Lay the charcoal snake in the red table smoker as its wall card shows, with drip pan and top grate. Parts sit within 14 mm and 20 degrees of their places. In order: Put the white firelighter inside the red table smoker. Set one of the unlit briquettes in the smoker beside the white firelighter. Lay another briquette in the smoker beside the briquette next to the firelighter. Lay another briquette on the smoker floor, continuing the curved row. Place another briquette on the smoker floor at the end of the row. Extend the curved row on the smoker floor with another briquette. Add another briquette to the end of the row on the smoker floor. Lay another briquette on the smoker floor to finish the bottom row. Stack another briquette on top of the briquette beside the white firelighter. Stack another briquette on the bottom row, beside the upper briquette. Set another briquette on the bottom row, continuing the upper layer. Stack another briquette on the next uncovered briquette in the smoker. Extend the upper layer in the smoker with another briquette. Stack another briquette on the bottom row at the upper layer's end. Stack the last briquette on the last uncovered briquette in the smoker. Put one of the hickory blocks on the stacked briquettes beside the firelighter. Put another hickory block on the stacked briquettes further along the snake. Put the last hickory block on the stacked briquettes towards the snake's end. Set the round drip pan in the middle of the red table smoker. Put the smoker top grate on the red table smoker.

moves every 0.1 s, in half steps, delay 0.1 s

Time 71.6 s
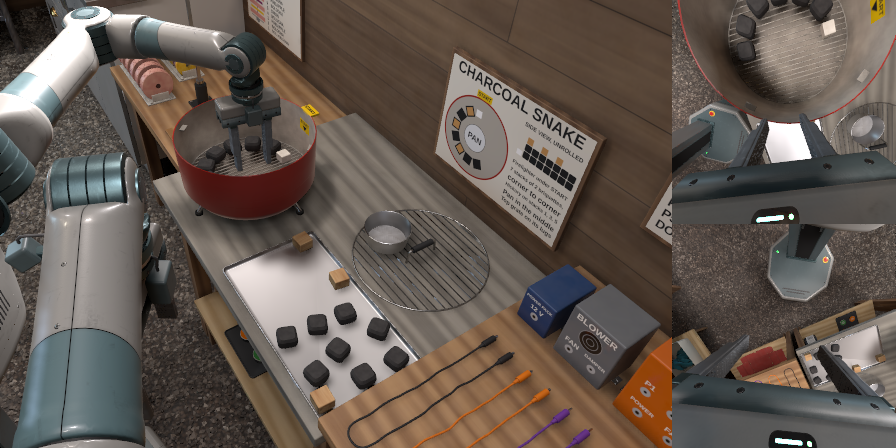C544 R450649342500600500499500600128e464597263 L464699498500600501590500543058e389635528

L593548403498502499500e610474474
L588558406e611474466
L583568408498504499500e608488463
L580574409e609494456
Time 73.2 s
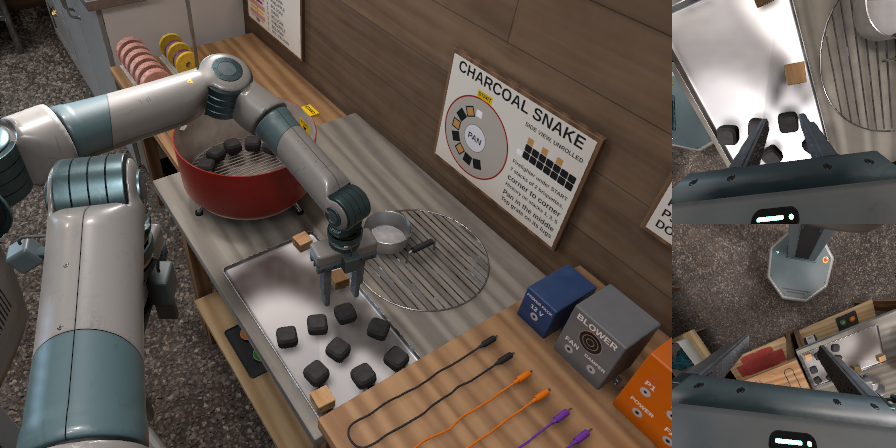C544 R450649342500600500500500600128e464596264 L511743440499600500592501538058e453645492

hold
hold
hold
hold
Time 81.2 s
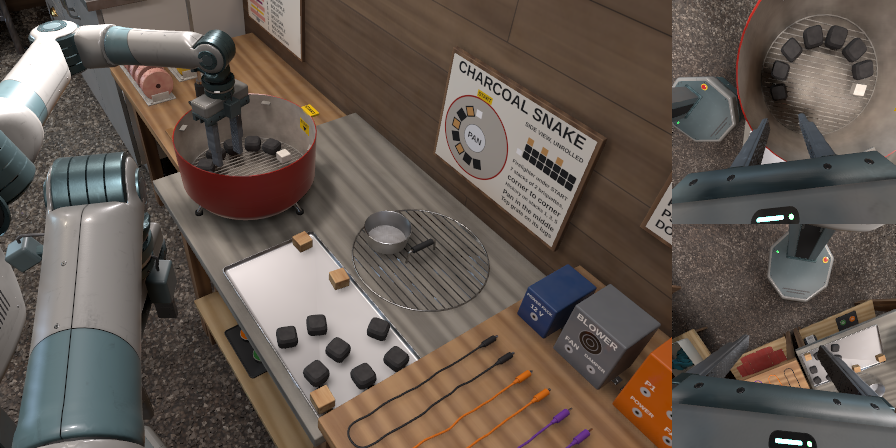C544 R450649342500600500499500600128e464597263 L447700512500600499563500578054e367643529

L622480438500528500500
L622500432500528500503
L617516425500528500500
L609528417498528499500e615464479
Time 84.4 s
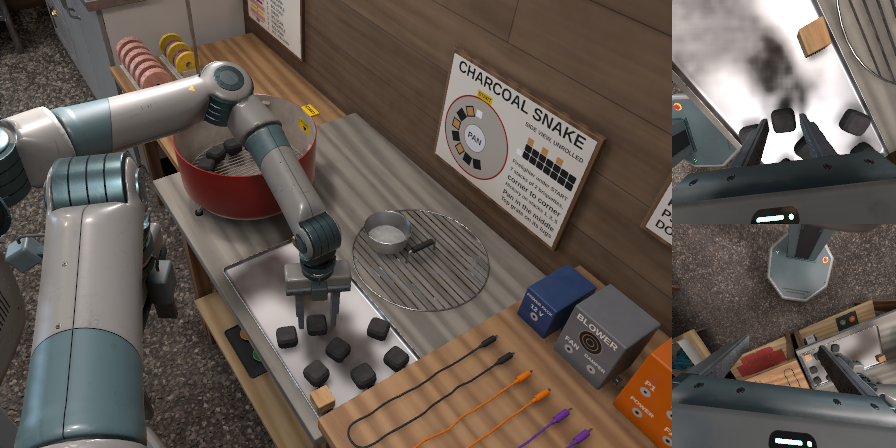C544 R450649342500600500499500600128e464597264 L498751430500600499599500512057e453648492

L502514501
hold
hold
hold
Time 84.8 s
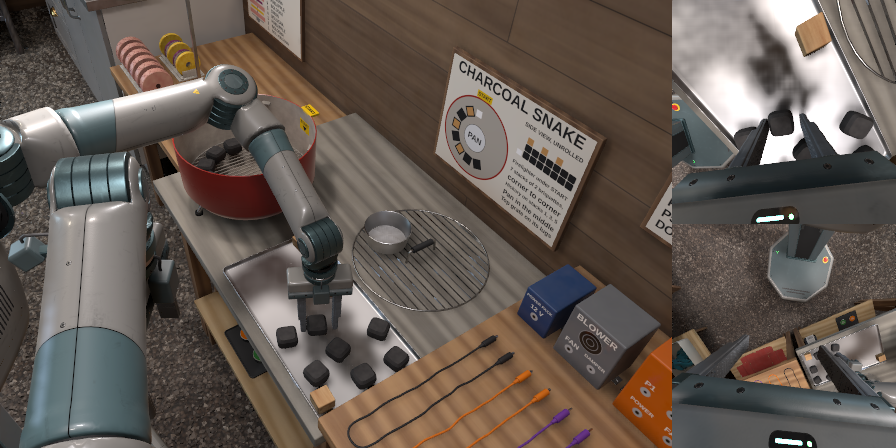C544 R450649342500600500500500600128e464596264 L499753430500600500599500512057e454649492

L501504503500500500477
hold
hold
hold
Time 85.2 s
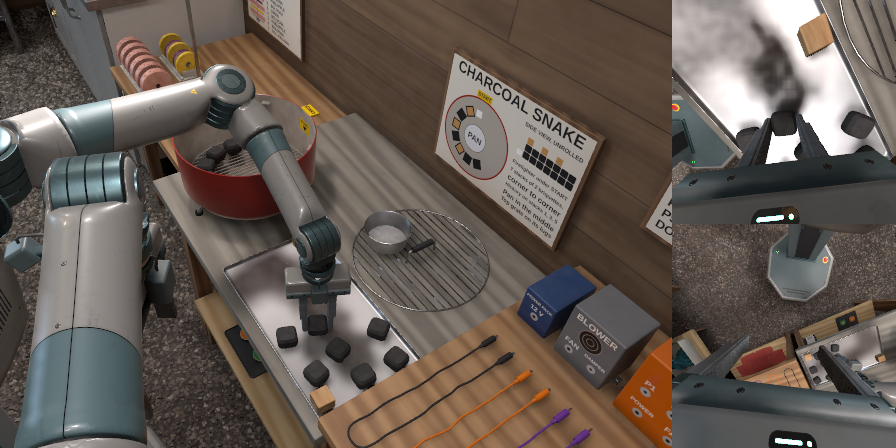C544 R449649342500600500499500600128e463597264 L498753430500600500599500512044e453649492

L504502502
L504486502
L502464505
L500430515e491444516
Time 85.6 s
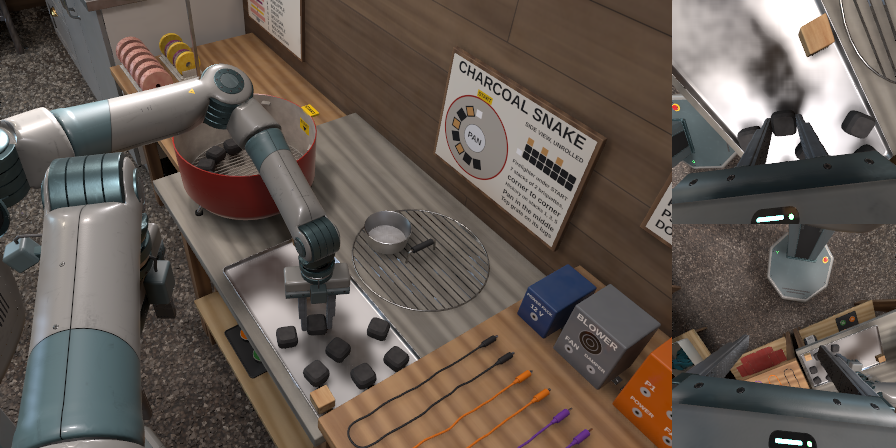C544 R450649342500600500499500600128e464597264 L498750430501600500599500512044e452648492

L498402530
L494386548500498500500
L490384568499494502500
L487392584499488502500
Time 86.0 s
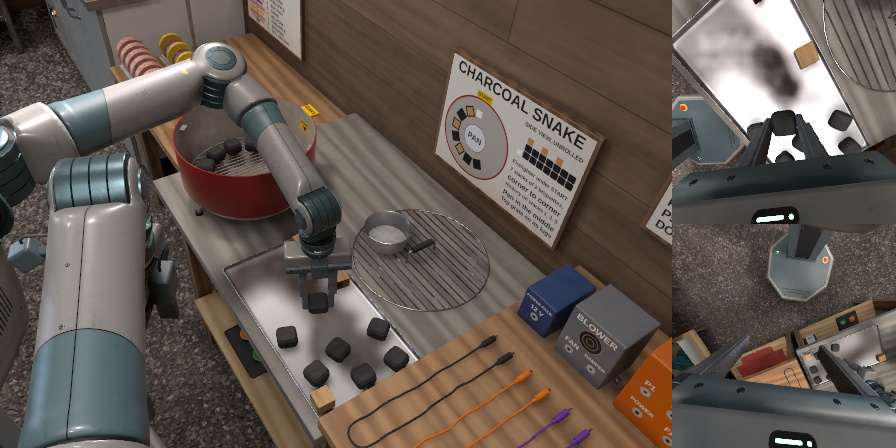C544 R450649342500600500500500600128e464597264 L498733437501600500599499513044e447638500

L484400596499482502500e428444560
L483410606501476503500e425448556
L482420615501472503500
L481430621501470503500
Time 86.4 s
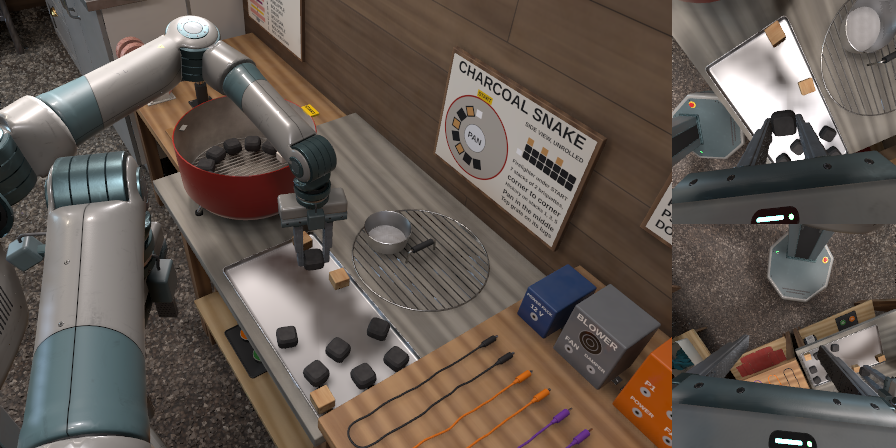C544 R449649342500600500499500600128e464597264 L494716453501600499597499525044e433631510

L482436625499468502500
L484444631500468500500
L483450632500468500500e416486541
L482456634502468501500
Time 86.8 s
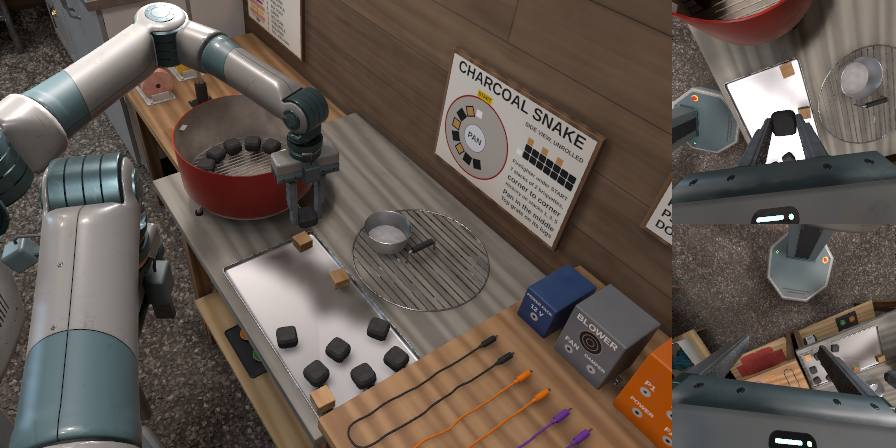C544 R450649342500600500499500600128e463597263 L490706474501600499591500542044e419629518

L479458635501468503500
L477462636501466503500
L474466637502466501500
L473472639502468501500
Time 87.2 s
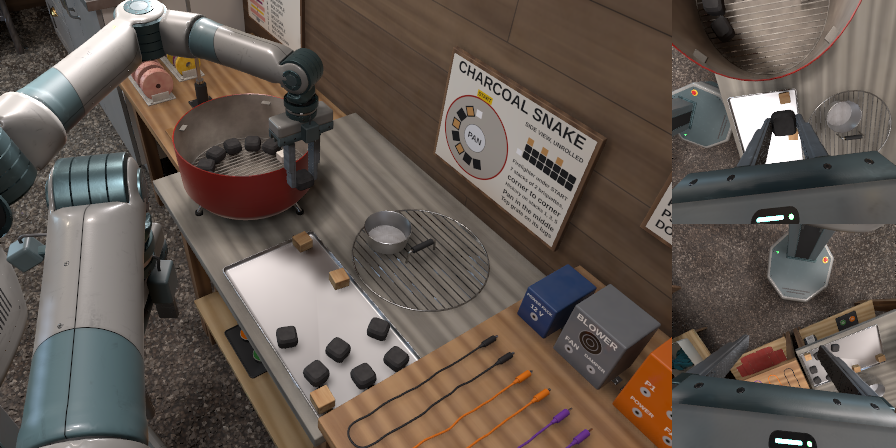C544 R450649342500600500499500600128e464597263 L487699494500600499583500556044e411629522

L472480641500468500500
L471492640500468500500e437506518
L470502642502468501500
L466516640502468501500
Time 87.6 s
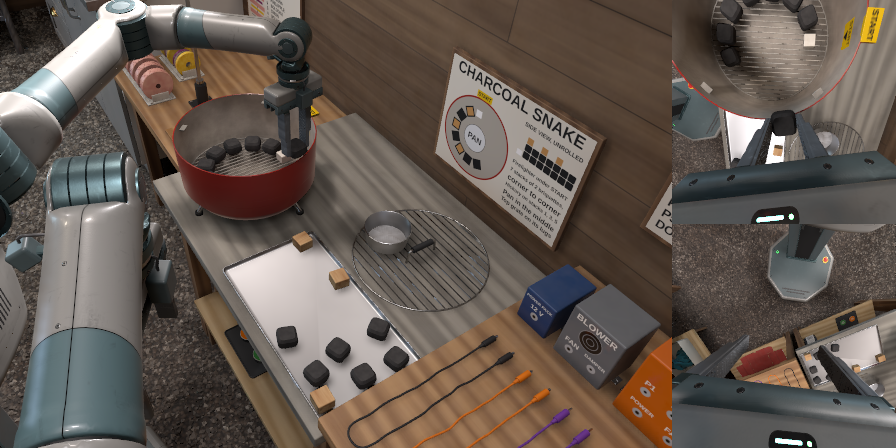C544 R450649342500600500499500600128e464597263 L482696519501600499569500572044e399631526

L465528638502468501500
L463546632502468501500
L461560627502470501500
L459576617502476501500
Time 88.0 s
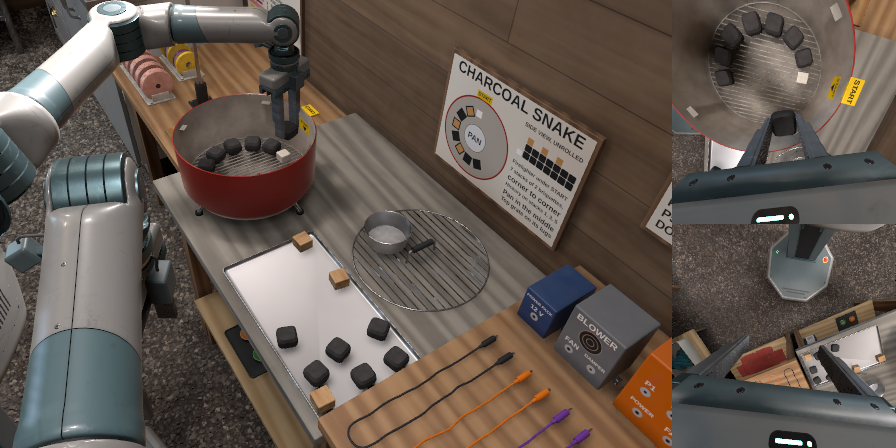C544 R450649342500600500499500600128e464597263 L475701541500600499555500584044e395634527

L459586611500484500500
L461594603500490500500
L463596597
L472590584
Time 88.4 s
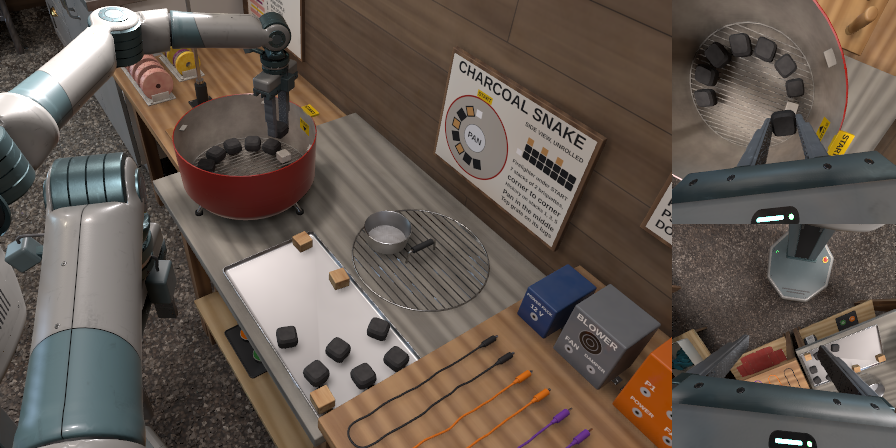C544 R450649342500600500499500600128e464597263 L468715558500600499548501588044e394637527

L479580567
L486568546
L493554530
L498536519
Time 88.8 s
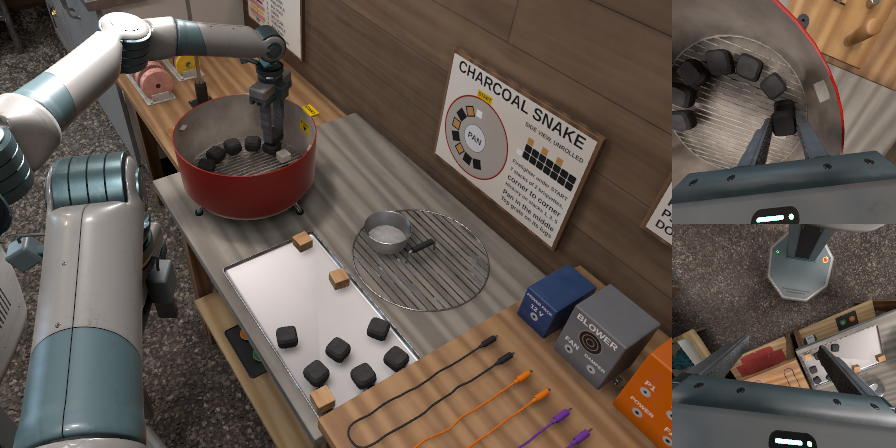C544 R450649342500600500499500600128e464597263 L465726567500600499548500588044e397640526

hold
hold
hold
hold
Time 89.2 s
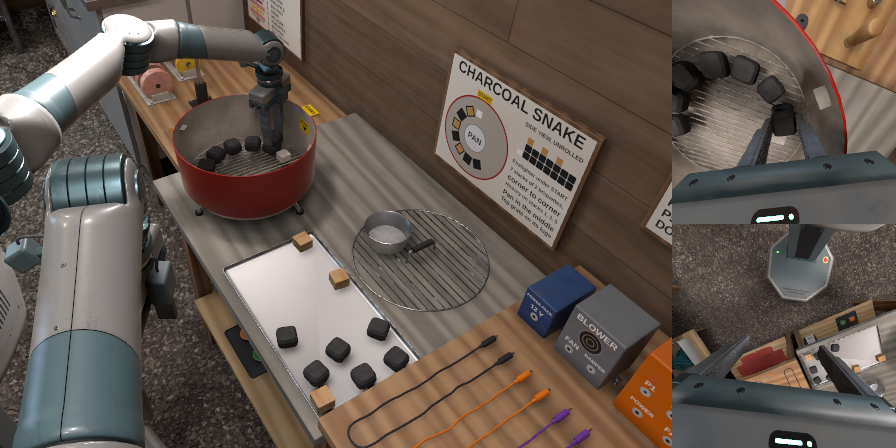C544 R450649342500600500499500600128e464597263 L464727567501600500548500588044e398640526

L502510505500500500511
hold
hold
hold
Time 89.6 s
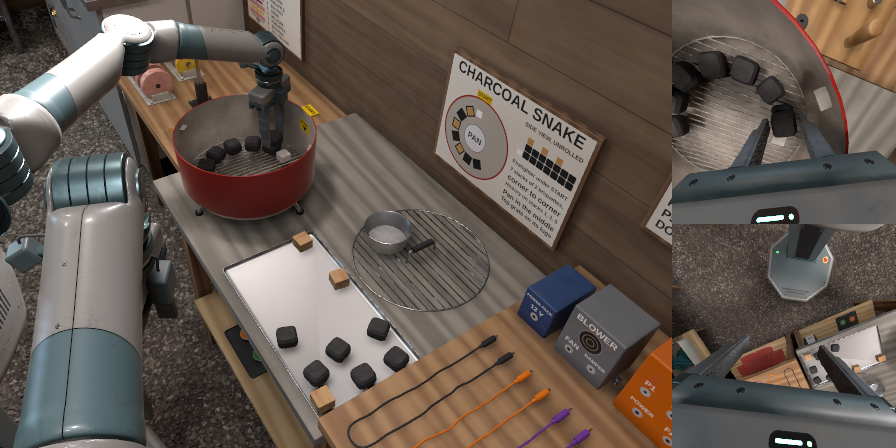C544 R450649342500600500499500600128e464597263 L464728568501600500548500588055e398641526

L503500503
L504484502
L505464498
L509434484
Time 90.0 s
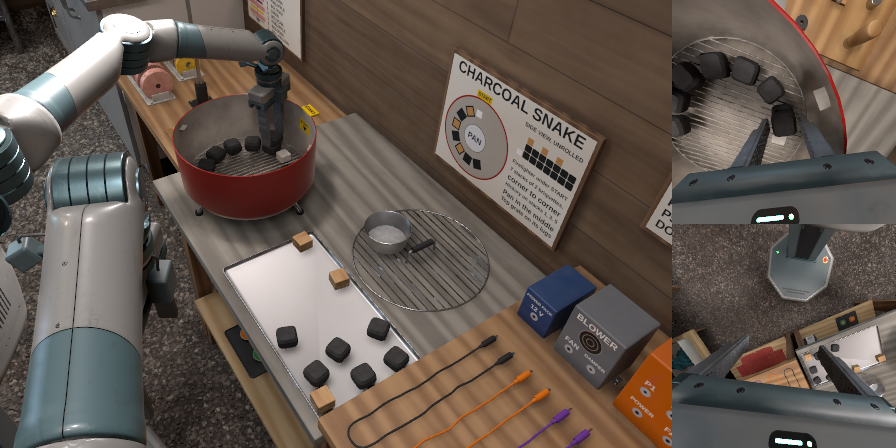C544 R450649342500600500499500600128e464597263 L464725567501600500548500588055e397640527

L515412467
L524402441
L528408418
Re488496482 L535426395499502502500e464480506
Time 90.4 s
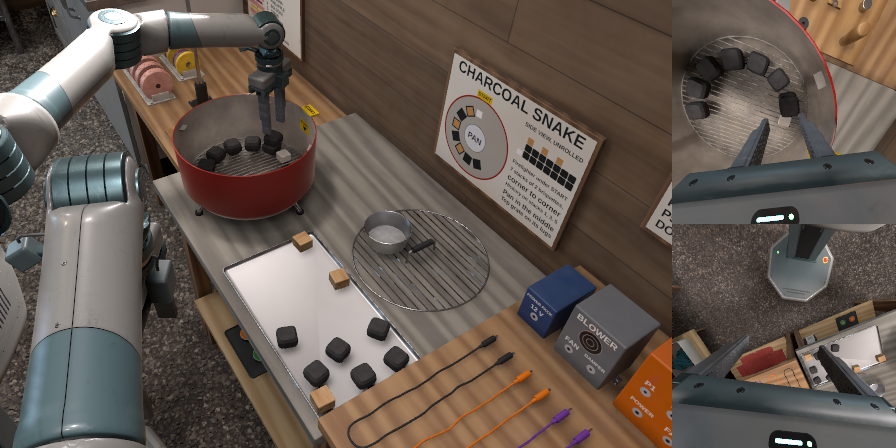C544 R450649342500600500499500600128e464597263 L467710559501600500548499588055e392637528

L539442384
L542460372498504504500
L543472364
L543484364497506501500
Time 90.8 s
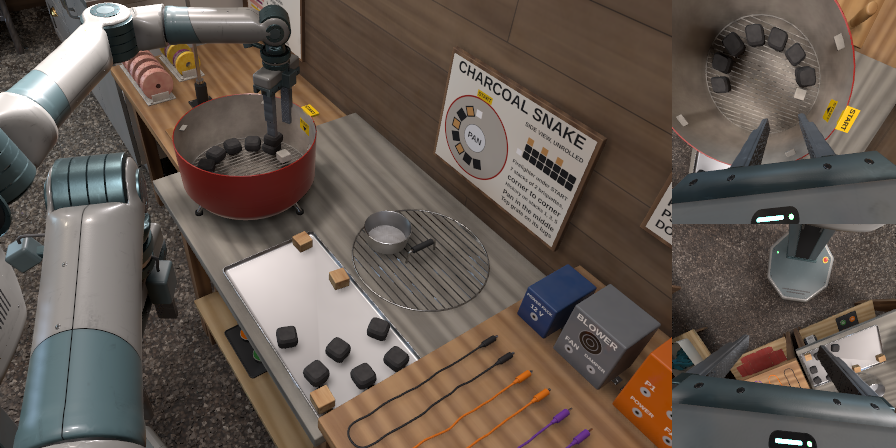C544 R450649342500600500499500600128e464597263 L472701541501600501549499587055e391635528

L545492365497506501503
L543500364497506501500
L544506362497504501500
L544512362497504501500e545480487
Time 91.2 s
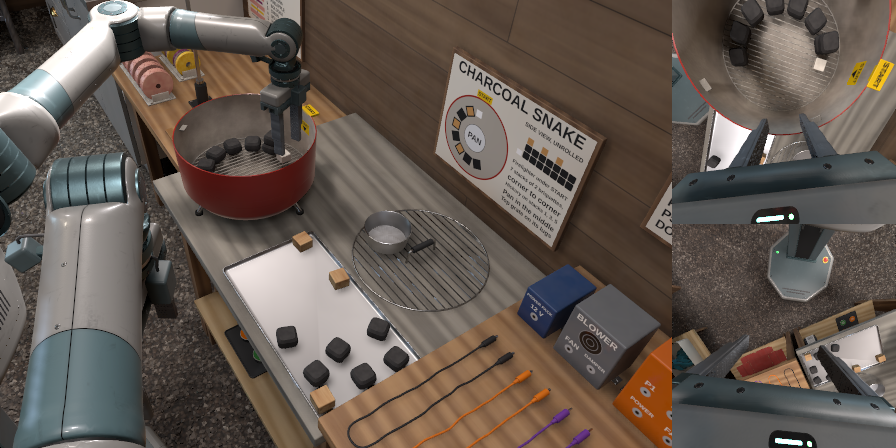C544 R450649342500600500499500600128e464597263 L480699516500600501552499586058e398632526

L544516362497506501500e551474483
L545518365e559478480
L542524366497506501500e566478475
L542530366
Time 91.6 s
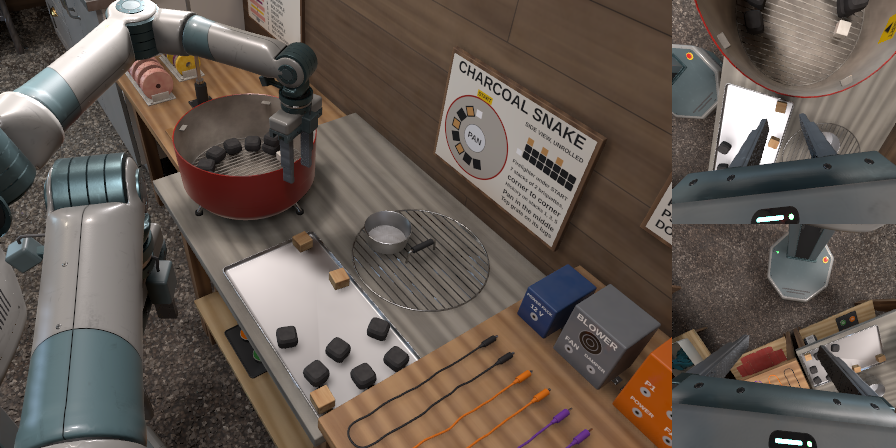C544 R450649342500600500499500600128e464597263 L486701495500600501554499584058e406630523

L541536367497506501500
L541542367
L542548370498506499500
L539556373
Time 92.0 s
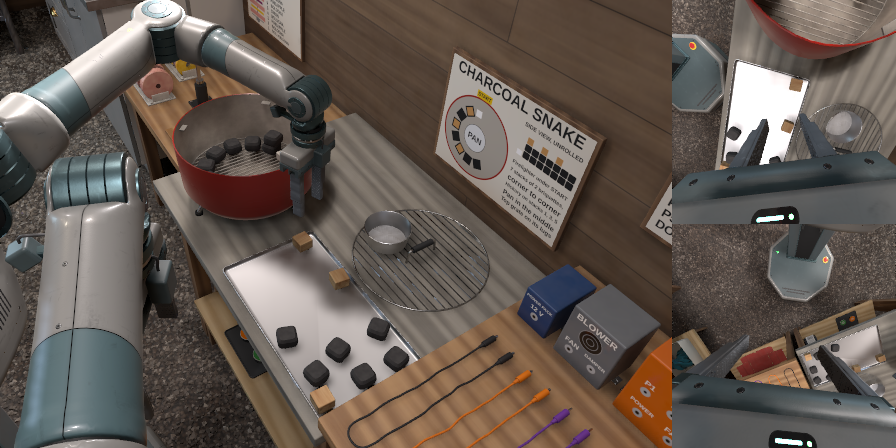C544 R450649342500600500499500600128e464597263 L492706473499600501556500583058e420628517

L540562375498506499500e588502445
L536570378e592502436
L537578383498506499500
L535586386
